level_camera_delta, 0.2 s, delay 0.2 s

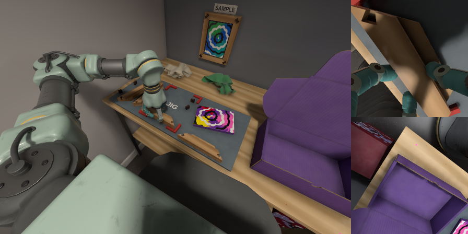R 494 198 -10, 0 100 0, -88 0 48, 142, tips 0 -82 147, 71 41 147, -71 41 147. L -85 440 375, 0 100 1, 56 -1 83, 35, tips 0 30 147, 20 -12 146, -21 -12 146. Base. Head 29 50. Camera 491, 0 77 64, 100 0 0

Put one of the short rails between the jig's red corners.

R500500500 L501511501500500500504t500503500i502499500m498499500 B500500500 E500500
